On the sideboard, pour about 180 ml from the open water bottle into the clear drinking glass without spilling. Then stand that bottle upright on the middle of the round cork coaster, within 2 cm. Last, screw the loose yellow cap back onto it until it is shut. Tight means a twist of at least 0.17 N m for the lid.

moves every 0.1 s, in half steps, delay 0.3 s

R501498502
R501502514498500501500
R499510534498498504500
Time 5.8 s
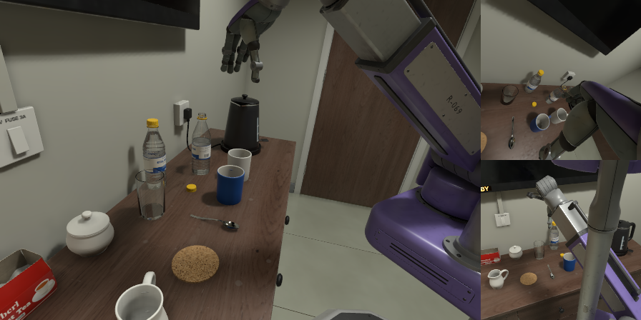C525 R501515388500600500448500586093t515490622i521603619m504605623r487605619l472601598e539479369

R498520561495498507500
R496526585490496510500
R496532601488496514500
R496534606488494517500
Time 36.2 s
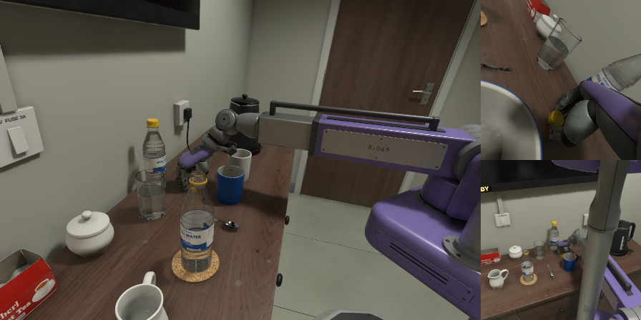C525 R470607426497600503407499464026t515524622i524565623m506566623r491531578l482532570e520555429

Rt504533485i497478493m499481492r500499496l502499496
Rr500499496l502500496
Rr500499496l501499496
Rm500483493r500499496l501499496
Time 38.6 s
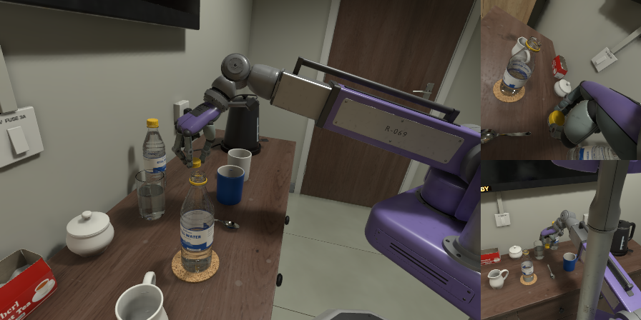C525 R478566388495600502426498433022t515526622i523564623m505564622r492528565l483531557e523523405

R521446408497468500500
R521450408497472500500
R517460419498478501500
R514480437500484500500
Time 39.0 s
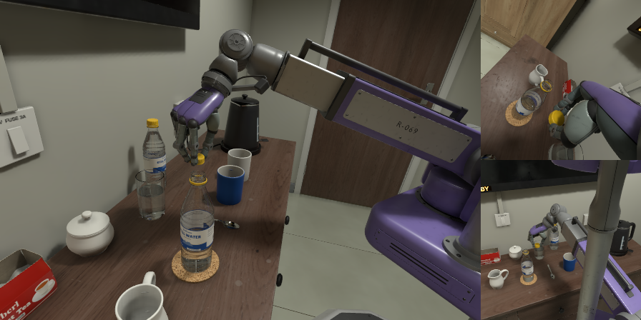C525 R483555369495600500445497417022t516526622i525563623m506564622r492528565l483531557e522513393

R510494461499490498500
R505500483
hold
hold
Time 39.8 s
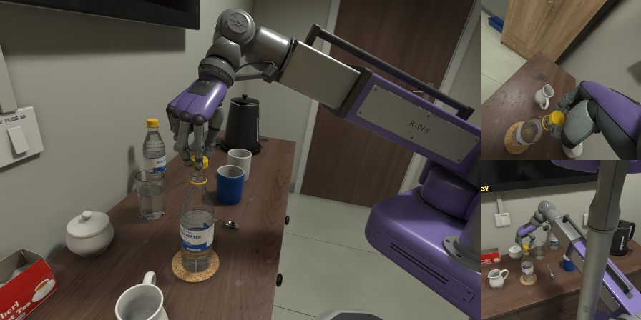C525 R486548352496600499458497409022t515526622i525563623m505564622r492528565l483531557e521507380

hold
R501498502
hold
hold
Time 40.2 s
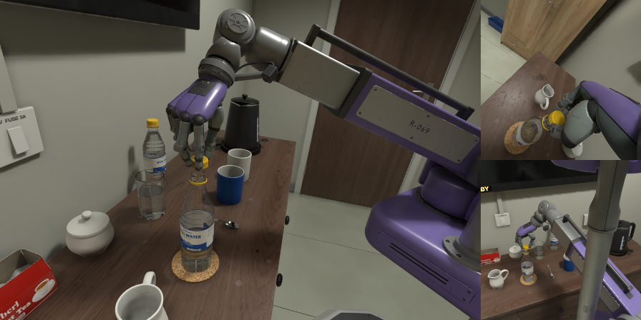C525 R486548352496600498458497409022t515526622i525563623m505564622r492528565l483531557e521507380

R501506502
R500512500500502503500
R502514499
R502514499
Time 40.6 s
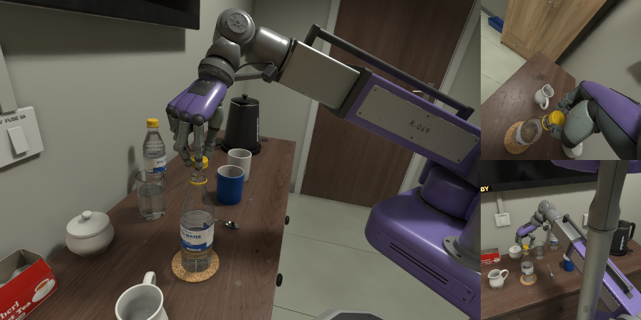C525 R486549352496600498458497409022t515526622i525563623m505564622r492528565l483531557e520507380

R502514499
R501514502
R501508502
hold
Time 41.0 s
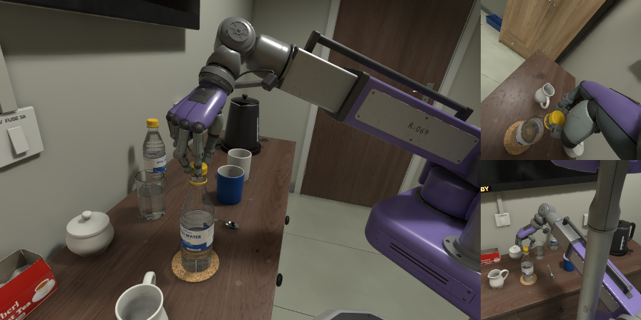C525 R486552352494600498457496410022t515526622i525563623m505564622r492528565l483531557e521510380

R503498500
hold
hold
hold
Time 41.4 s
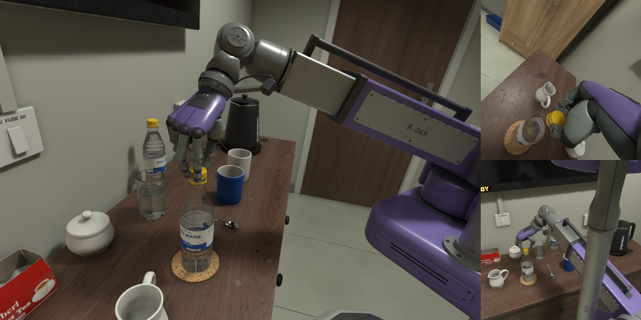C525 R486554352494600498457496410022t515526622i525563623m505564623r492528565l483531557e521512380

hold
R501504502
R501508502
R501510502
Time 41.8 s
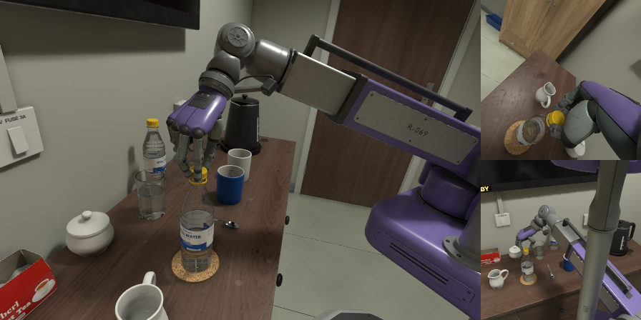C525 R486554352494600498457496410022t515526622i525563623m505564623r492528565l483531557e521512380

R501510502500502500500
R501510502500518500500t503529489i496483495m501486494
R500510500500534500500
R500510500500546500500
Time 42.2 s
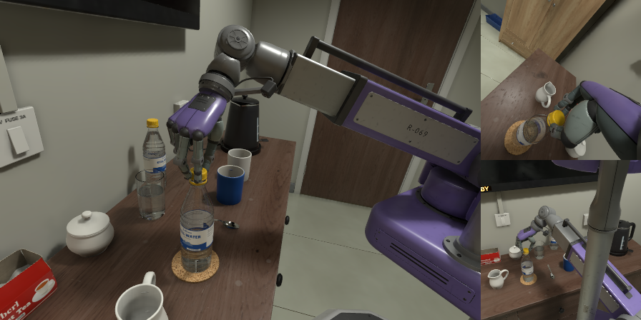C525 R486554352494600498457496410022t515526621i525563623m505564623r492528565l483531557e521513380

R501510502500550500500
R501508502500552500500
R500508503500554500500t506529488
R500510500500556500500
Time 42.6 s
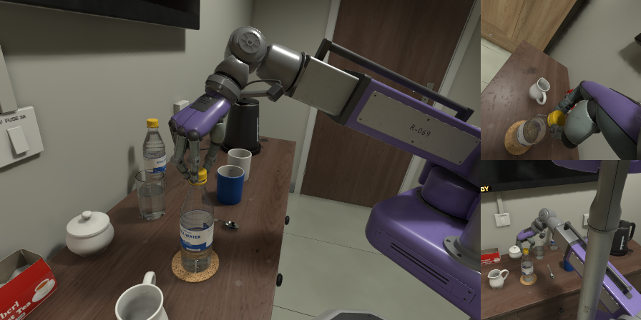C525 R486555352494600499437496423022t514526621i523563623m507564623r492528565l483531557e526513378

R501508502501558502500
R501508502501558502500
R500508503500560500500
R500508503500560500500t506530488i498482495m499485493
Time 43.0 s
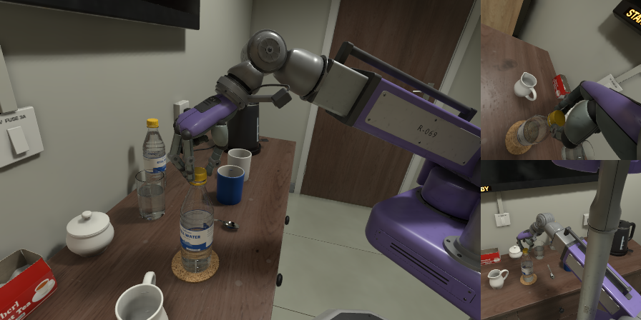C525 R485555351495600502412496452022t514526621i523563623m507564623r492528565l483531557e533513371

R501508502500560500500
R501508502500560500500
R500508503500562500500
R501508502503562500500t507529489i497484495m499486494
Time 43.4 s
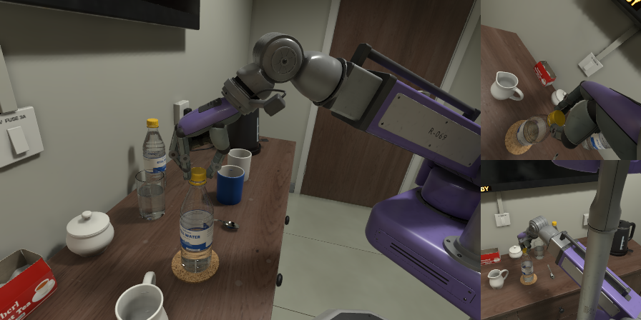C525 R485555352496600504400496492022t514526621i524563623m507564622r492528565l483531557e538514362

R501508502503560500500
R501508502500560500500
R500508503500560500500t506528489
R500508503500560500500t506531487i496482494m500485493
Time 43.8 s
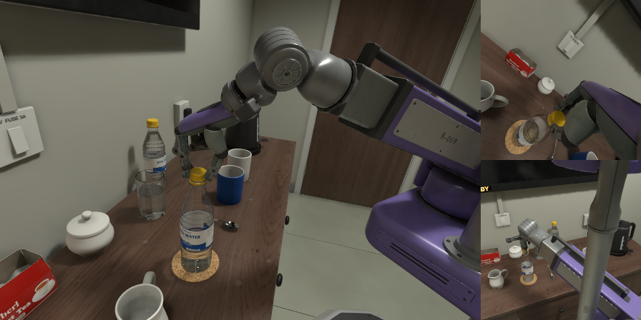C525 R485555352498600505406496534022t514526621i524562623m506564622r492528565l483531557e537513352

R501508502502558499500t506532486
R501508502502556499500t506533486
R500508503502556499500i497481494m499484493
R500508503500554500500
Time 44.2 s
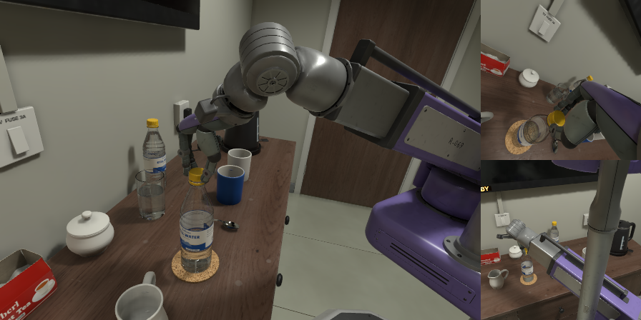C525 R485555352500600505428496569022t515526621i524563623m507564622r492528565l483531557e531513343

R501508502500552500500
R503508503502550499500
R501508504502546499500
R500508503500528500500
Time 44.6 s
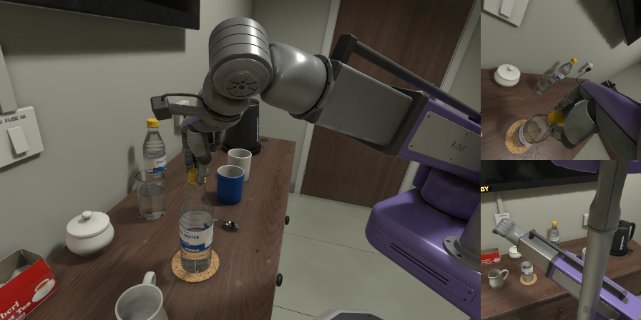C525 R485555352502600505459496591023t516526621i523563623m507564622r492528565l483531557e522513336

R501508502500512500500
Rt505532487i498481494
hold
hold
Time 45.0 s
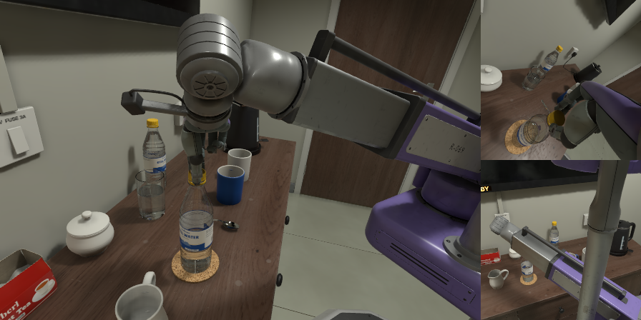C525 R485555352503600505484496599023t516526621i523563623m507564622r492528565l483531557e515512333

R500502503t502517495i499491498m499492497r500500499
R500498503t499500500i499500500m499500500r500500501
Rt500499500i499501500m500501500r499500500
Rr500500499
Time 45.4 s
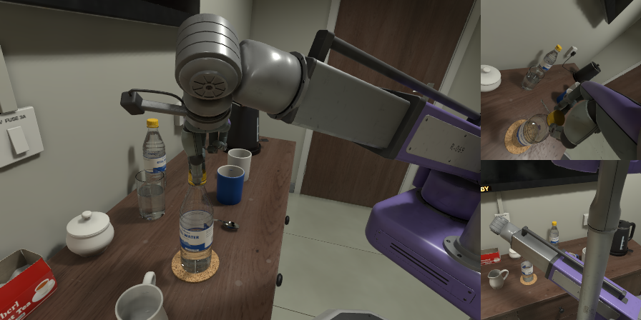C525 R485555352503600505485496599022t516526621i524563623m507564622r492528565l483531557e514512333

Rt501500500i500501500m501501500r500500499
R503498500500496500500t501500500i500501500
R503498500500480500500t500496500i500505500m500505500r500500501
R501498502498462501500t499493500i500511500m500511500r500500504l500500502
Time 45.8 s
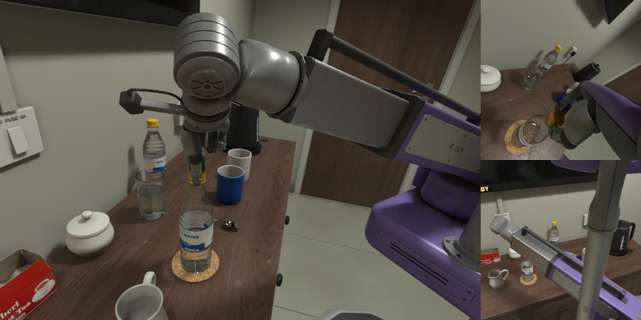C525 R485555353503600505485496599027t516523622i523565623m507566622r492528565l483531557e514512333

R501498502498446501500i500509500m499510500r499502509l500500509
R504498502497436503500t499498500m499506500l500500506
R504498502498434504500t500501500r500501504l500500507
R504498502498432504500r500501503
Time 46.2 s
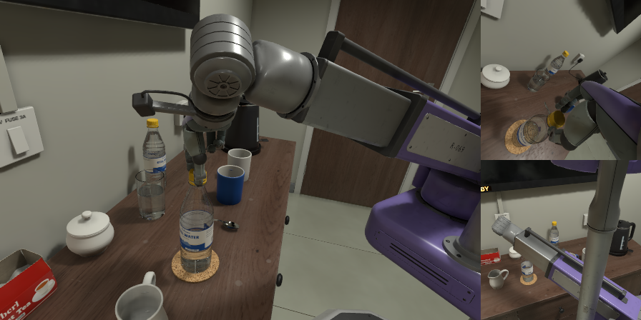C525 R485555352502600505467496594039t516519622i523573623m507573623r492528567l483531558e518512334

R503498503497432503500r500501503
R503498503497432503500l500501503
R501498502497432503500r500501502
R503498503496432501500i501500500l500501503
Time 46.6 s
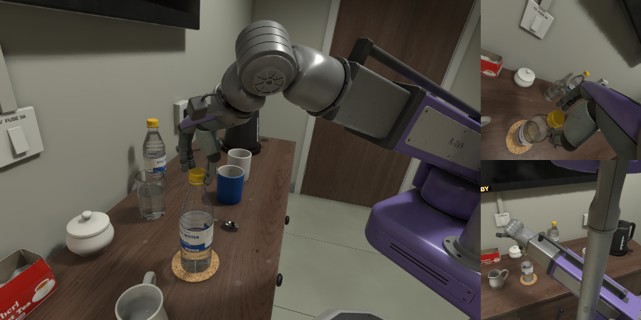C525 R485555352499600504427496568043t515518622i523576623m506577623r492530575l483531566e530513341

R503498503496432501500r500500501
R503498503496432501500l500501502
R501496502496432501500l500501502
R500496503494430499500
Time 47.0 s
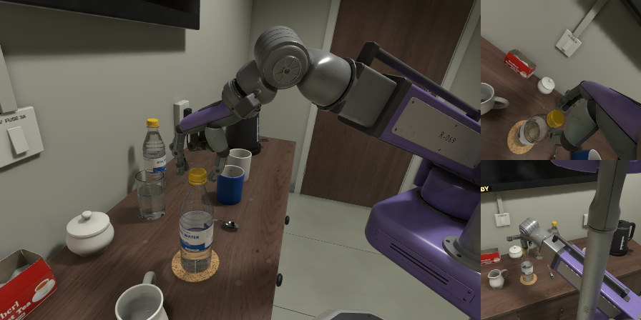C525 R485555352497600501403497526042t515518622i524576623m506577623r492532578l483531568e537513353

R500498503494430499500
R500498503496432498500
R501498502496432498500
R501498502496432498500
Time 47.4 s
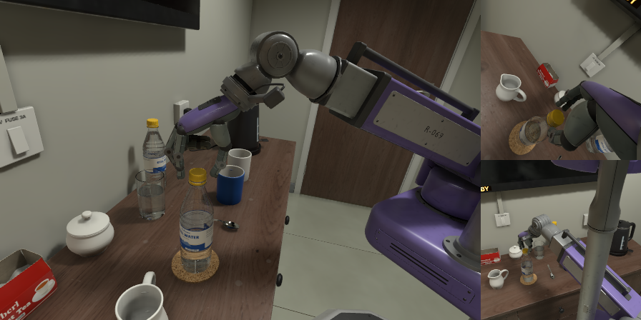C525 R485554352498600497403497477042t515518622i524576623m506577623r492531578l482532570e537513366

R500498503497432497500
R500498503497432497500
R501498502496440495500
R501498502497450497500
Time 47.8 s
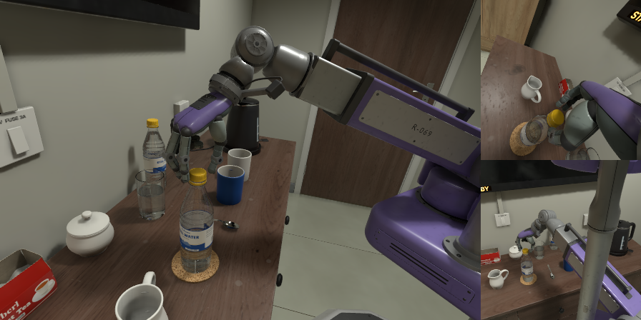C525 R485554352501600495425497434042t515518622i524576623m506577623r492531579l482532570e529513376

R501498502500470497500
R501498502500488497500
R501498502499498498500
hold
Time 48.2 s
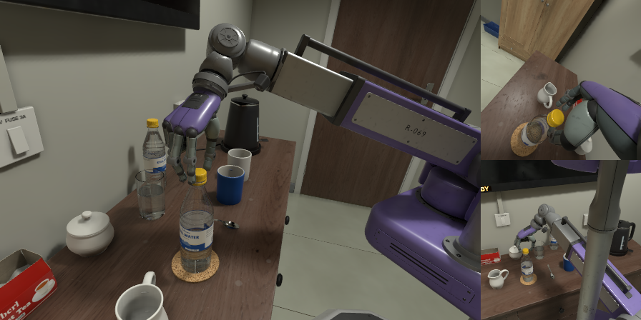C525 R485554352504600495456497410042t515518622i524576623m506577623r492531579l482532570e518512381

hold
R503498500
hold
hold
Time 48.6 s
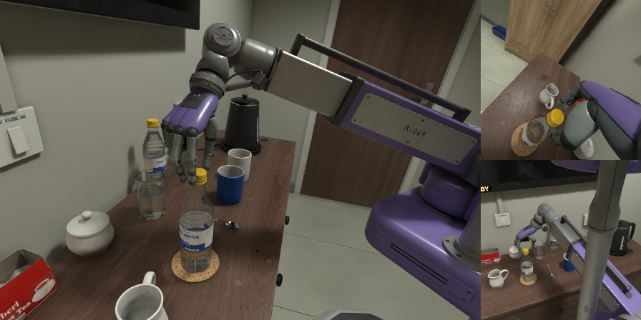C525 R485554352505600495458498409042t515518622i524576623m506577623r492531579l482532570e515512382

hold
R502498499t500503500i500494500m500497500
Rt500506500i500491500m500494500
R502500499t500510500i500489499m500491500
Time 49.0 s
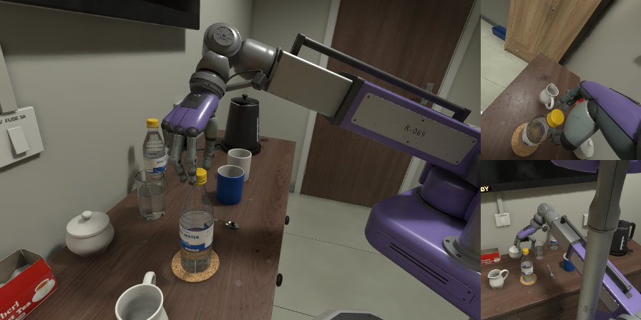C525 R485554352505600495458498409042t515518622i524576623m506577623r492531579l482532570e516512382

Rt499511500m500489500
Rt500504500i499497500m500496500
Rt501508497i498493499m500498499r500499497l500500499
R503500500t502518493i498488497m500494496r500499496l501499496
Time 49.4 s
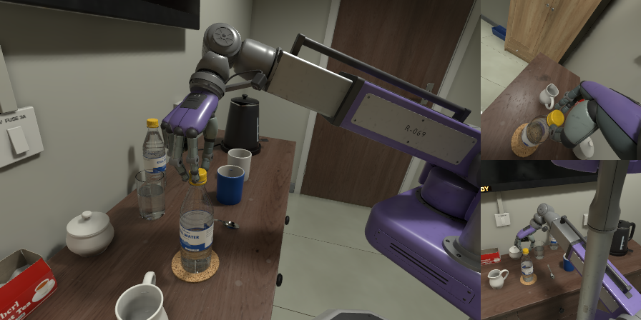C525 R485554352505600495458498409028t515525622i524567623m506569623r492531579l482532570e516512381

R503504500t503522491i498486496m500491496
R503508500r500499496l502499496
R501510502502504499500t503523492i498484497m499490497r500499496l501499496
R501508502502518499500t503526491i498482496m499488496r500499496
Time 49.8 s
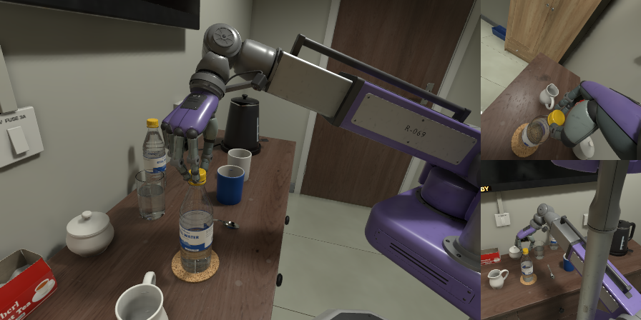C525 R485554352505600495458498409024t515527621i524566623m506567622r492531576l482532568e516512381

R501508502500534500500t503529488i497480495m499486495r500499496l501499496
R501508502500546500500t504533486i496480494m500486495r500499496l501500496
R501508502500552500500t506534485r500499496
R501508504500554500500r500499496l500500498
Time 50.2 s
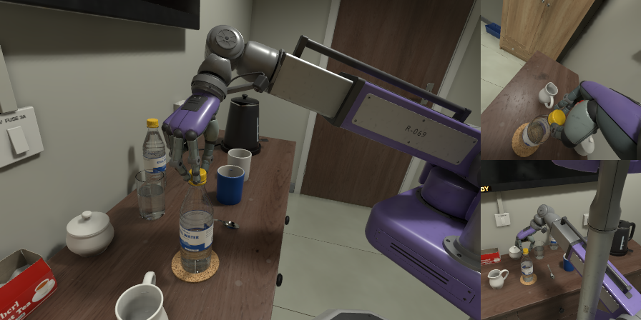C525 R485555352505600495451498413022t515527621i525563623m506565621r492530572l483530563e517513381

R501508504500556500500r500499496l500500498
R503508503501556502500
R503508503501556502500
R503508503500556500500t506532486i497481494r500500497l500501499
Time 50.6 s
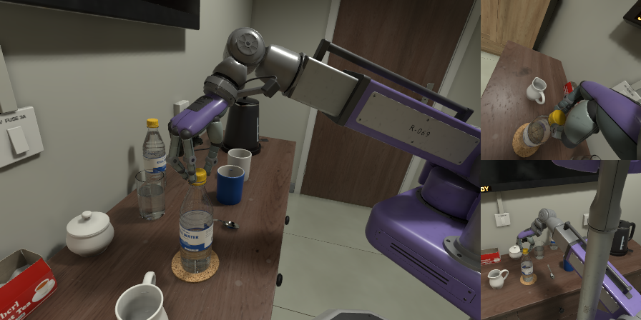C525 R485555352503600493423498436022t514527621i524564623m506565622r492528568l484530559e526513378

R503508503500556500500
R503508503501556502500
R503506503503554500500
R504506502502550499500
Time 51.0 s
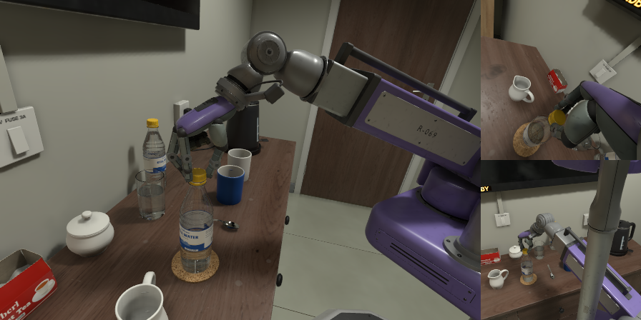C525 R485555352501600492404498471022t515527621i524564623m506565622r492528565l483531557e534514371

R504506502500544500500
R503506503500528500500t505533485i497479493r500501498
hold
hold
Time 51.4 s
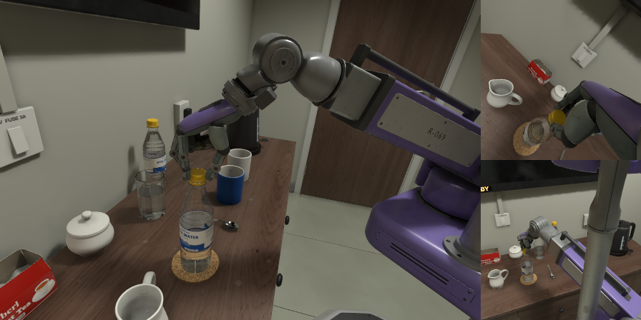C525 R485555352498600493400498507022t515527621i524564623m506565622r492528565l483531556e538514363

hold
R501508502500520500500
R501510502500540500500
R503512500500552500500
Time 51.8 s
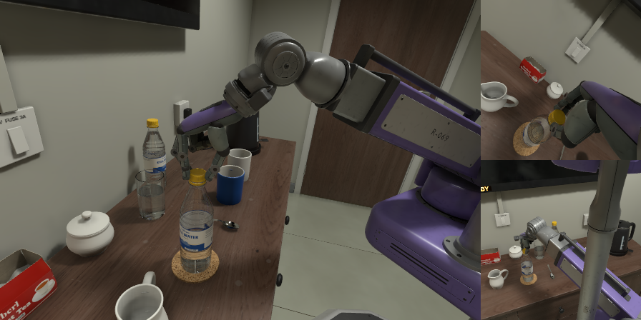C525 R485555352497600493401498515022t515528621i525564623m506566622r492529564l483531556e538514360

R504514502502556499500
R504514502502558499500
R501516502502558499500t504532486i496480494m499485494
R501516502500562500500
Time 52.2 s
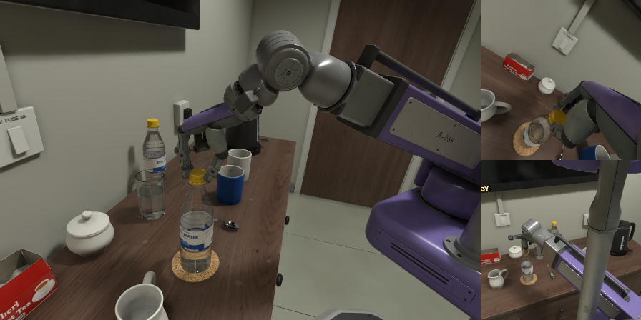C525 R485555352495600494409498542022t515528621i525564623m506566622r492529564l483531556e538514355

R503514500499562498500
R504514502499562498500
R501514502500562497500
R501514502500560497500
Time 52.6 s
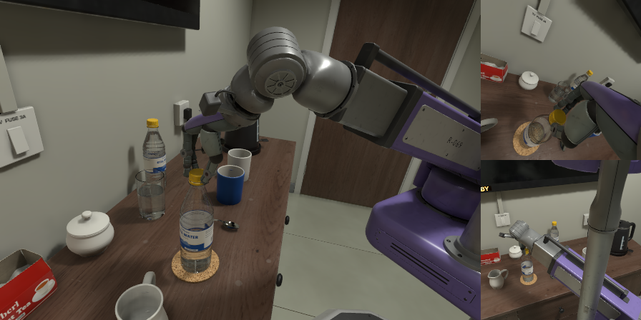C525 R485556352492600497434498575022t513528621i525564623m505566622r492529564l483531556e534514345

R502514499500558497500
R503514500500554500500
R503514500500548500500
R501514502499530498500
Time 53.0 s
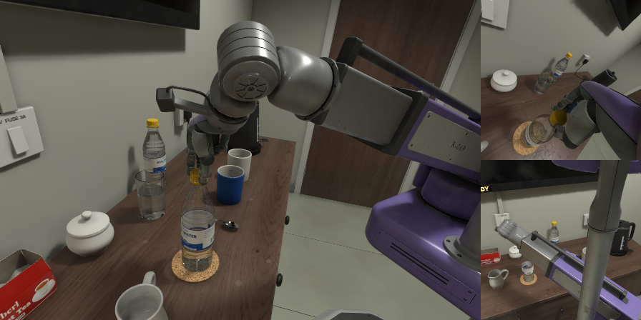C525 R486556352492600500471498596021t509529620i525563623m505567622r492529564l483531556e525513337

hold
R500514500499504498500
hold
hold
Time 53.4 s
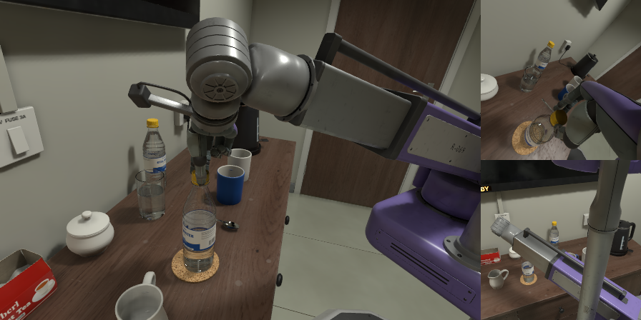C525 R486556352493600502497498600021t508529620i525562623m505568622r492529564l483531556e517513333

R501514502500500500500
hold
hold
R500506500t508524491i497486496m500487495
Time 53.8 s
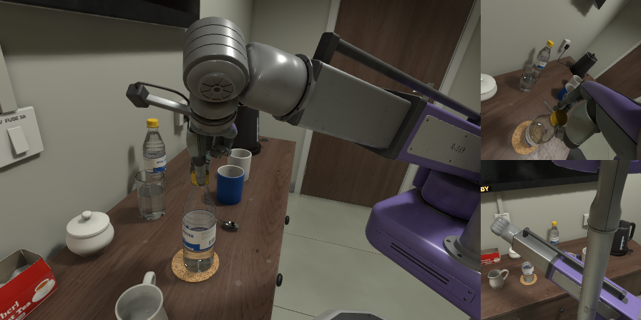C525 R486556352493600502498498600021t508529620i525562623m505568622r492529564l483531556e516513333

R500500500t503508498i499495499m500495499r500500499
R501500502t500499500i500501500m500501500r500500501
Rr499500500
R503500503i500501500m500501500r500500499
